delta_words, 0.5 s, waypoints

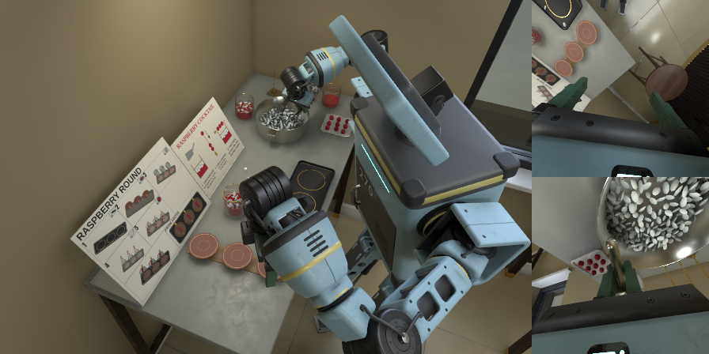R 157 976 1271, 26 89 38, -83 1 55, 15. L 5 721 440, 0 100 0, 21 0 -98, 110. Base. Camera 1970, 1 74 68, 100 -1 0

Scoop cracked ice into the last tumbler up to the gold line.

R right 55 down 11 away 46 cw 18 close 15 L down 1 tipaway 0 B500500500
